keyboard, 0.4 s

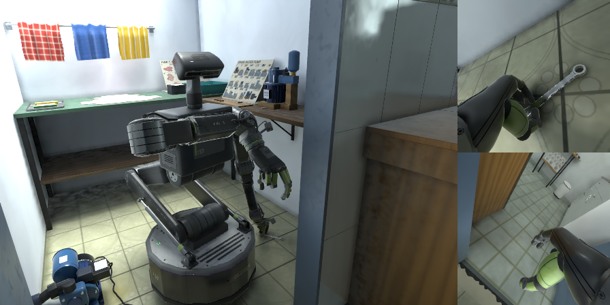R 123 376 755, 1 100 -1, 69 -1 -72, 71, tips 14 4 124, 23 90 125, 6 90 125, -9 40 66, -21 39 60. L 186 1028 1446, -3 100 -4, -51 -5 -86, 4, tips 17 -33 106, 18 -59 108, 7 -45 63, -10 -43 56, -22 -42 51. Base. Camera 1027, -1 32 95, 100 3 0

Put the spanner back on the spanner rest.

L> a3 s3 e15 x4
